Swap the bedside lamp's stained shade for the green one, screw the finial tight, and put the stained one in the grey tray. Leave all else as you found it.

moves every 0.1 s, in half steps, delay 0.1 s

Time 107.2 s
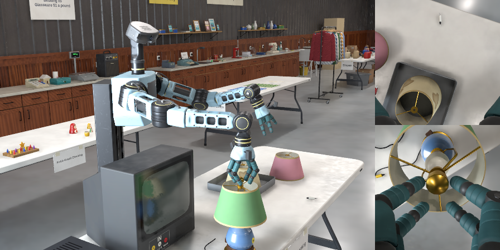C513 R548637631500600500593500536029t518477631i519523631m481520630r481480630e475578655 L603628783544589487471500404112t519594613i519406613m481406613r481593614e516594832

hold
hold
R503498508500450500500t500498500i500502500m500502500r500497500
R510498513500402500500
R513498519500362500500t500499500
R514498523500348500500
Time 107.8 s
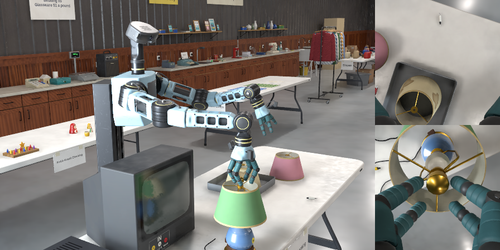C513 R549637631500600500584500555032t518476631i519524631m481524631r481476631e476578656 L603628783544589487471500404112t519594613i519406613m481406613r481593614e516594832

R508496526498342499500
R503496528501340498500
R497496527500340500500
R491498526500342500500
R487498525500342500500e486494492
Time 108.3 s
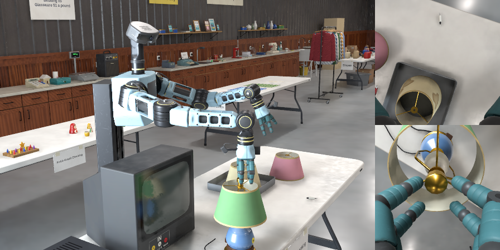C513 R551637635500600500501500600033t518476631i519525631m481524631r481475631e477578656 L603628783544589487471500404112t519594613i519406613m481406613r481593614e516594832

R481498522500342500500e481492487
R479498519500340500500
R474498515500340500500
R472498509500340500500
R472498503500340500500
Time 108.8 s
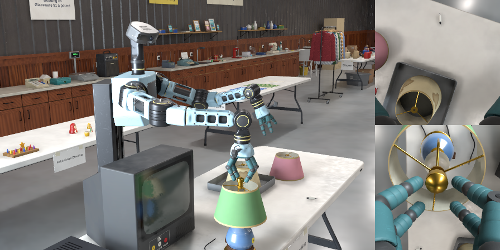C513 R549637639500600500411500545033t518476631i519525631m481524631r481475631e472577653 L603628783543589487471500404112t519594613i519406613m481406613r481593614e516594832

R473498497500342500500
R475498493500342500500
R477498488500342500500
R481498483500340500500
R487498481500340500500
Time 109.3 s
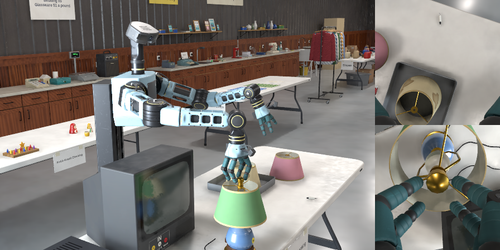C513 R544637639500600500420500440033t518476631i519525631m481524631r481475631e467576650 L603628783543589487471500404112t519594613i519406613m481406613r481593614e516594832

R492498479500340500500
R496498479500340500500
R503498479500340500500
R509498480500340500500
R512498483498348499500t500505500i500495500m500495500r500505500
